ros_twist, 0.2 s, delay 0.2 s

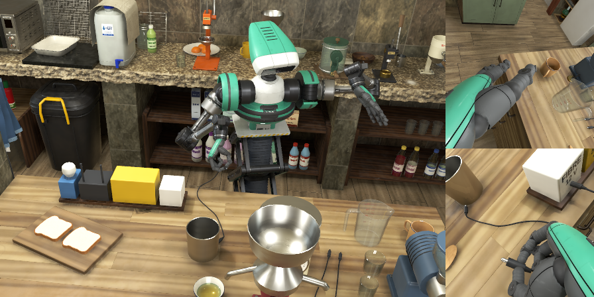R 511 -281 114, 64 48 -60, 28 -87 -40, 0, tips 18 36 106, 19 56 108, 7 45 63, -10 42 56, -22 42 51. L 500 287 334, 63 -51 -58, -38 -86 34, 48, tips 69 -87 87, 34 -144 97, 5 -157 98, -23 -148 94, -49 -123 83. Base. Camera 2040 -572 1209, -83 15 -54, 16 99 3

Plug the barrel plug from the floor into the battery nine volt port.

right_twist: {linear: {x: -0.099, y: -0.208, z: 0.004}, angular: {x: -0.01, y: 0.02, z: -0.25}}
right_gripper: {position: 0.000}
right_thumb: {thumb_x: 0.000, thumb_y: 0.000, thumb_z: 0.000}
right_index: {index_x: 0.000, index_y: 0.000, index_z: 0.000}
right_middle: {middle_x: 0.000, middle_y: 0.000, middle_z: 0.000}
right_ring: {ring_x: 0.000, ring_y: 0.000, ring_z: 0.000}
right_little: {little_x: 0.000, little_y: 0.000, little_z: 0.000}
left_twist: {linear: {x: 0.000, y: 0.000, z: 0.000}, angular: {x: 0.00, y: 0.00, z: 0.00}}
left_gripper: {position: 0.048}
left_thumb: {thumb_x: 0.000, thumb_y: 0.000, thumb_z: 0.000}
left_index: {index_x: 0.000, index_y: 0.000, index_z: 0.000}
left_middle: {middle_x: 0.000, middle_y: 0.000, middle_z: 0.000}
left_ring: {ring_x: 0.000, ring_y: 0.000, ring_z: 0.000}
left_little: {little_x: 0.000, little_y: 0.000, little_z: 0.000}
cmd_vel: {linear: {x: 0.000, y: 0.000}, angular: {z: 0.00}}
